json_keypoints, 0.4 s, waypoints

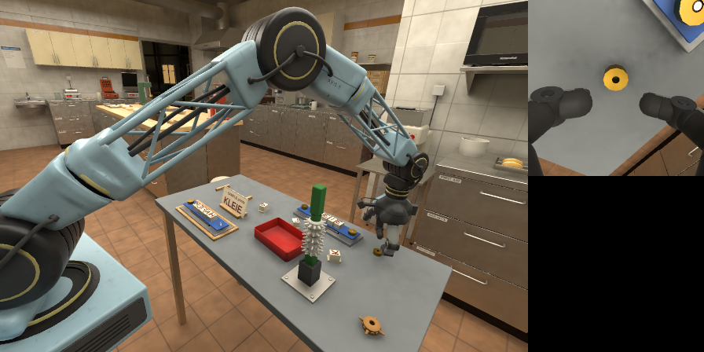R 766 -415 842, 4 2 -100, 92 40 4, 42, tips 0 -34 158, 30 124 157, 0 32 160, -30 124 157. Camera 30 -464 1313, 76 53 -37, 58 -81 2
{"arm": {"points": [761.6, -417.5, 962.1, 737.7, -427.0, 840.8, 794.6, -402.1, 843.6], "thumb": [0.0, -33.7, 157.6], "index": [30.3, 124.4, 156.8], "middle": [0.0, 31.8, 159.7], "ring": [-30.3, 124.1, 157.2]}}

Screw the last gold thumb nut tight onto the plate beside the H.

{"arm": {"points": [762.0, -415.3, 958.0, 739.8, -424.7, 836.8, 794.0, -401.0, 839.4], "thumb": [0.0, -30.7, 157.6], "index": [30.3, 124.1, 157.3], "middle": [0.0, 29.8, 159.7], "ring": [-30.3, 123.6, 157.6]}}
